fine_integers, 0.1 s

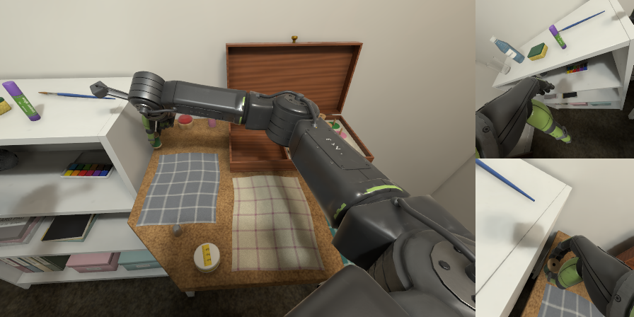R 646 -87 55, 12 22 -97, 88 -47 0, 24, tips 15 27 124, 24 65 125, 7 66 125, -10 41 57, -21 41 52. L 499 251 185, 0 0 -100, -100 0 0, 96, tips 15 12 123, 21 -106 124, 4 -106 125, -13 -107 122, -28 -104 102. Base. Head -31 43. Camera 93 -42 427, 62 -38 -68, -52 -85 0
64575,-8701,5460,-25682,-15409,-3303,2370,1504,2692,12407,2415,6521,12503,674,6604,12510,-951,4087,5725,-2141,4077,5208,49925,25129,18493,22195,-22196,-8,9600,1508,1200,12309,2108,-10565,12424,400,-10618,12530,-1252,-10690,12154,-2812,-10438,10221,0,0,0,-5472,7525

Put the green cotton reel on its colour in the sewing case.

64380,-8910,8744,-25679,-15418,-3291,904,1614,4323,11965,2280,5690,12252,630,5727,12204,-1051,4187,5625,-2112,4092,5184,49920,25136,18497,22208,-22207,-19,9600,1508,1200,12309,2108,-10565,12424,400,-10618,12530,-1252,-10690,12154,-2812,-10438,10221,-7,-19,2,-5465,7527
